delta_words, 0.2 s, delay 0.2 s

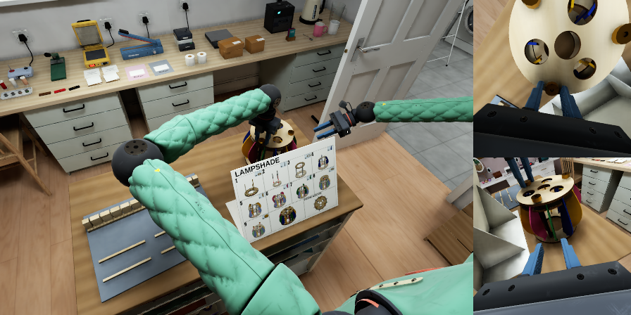R 382 822 854, -86 50 -11, -12 1 99, 35. L 128 784 769, 0 100 0, 84 0 -54, 33. Base. Camera 970, 2 76 65, 100 -3 0

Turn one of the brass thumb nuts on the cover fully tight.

R left 30 down 20 near 3 tipaway 0 L left 1 down 1 B500500500
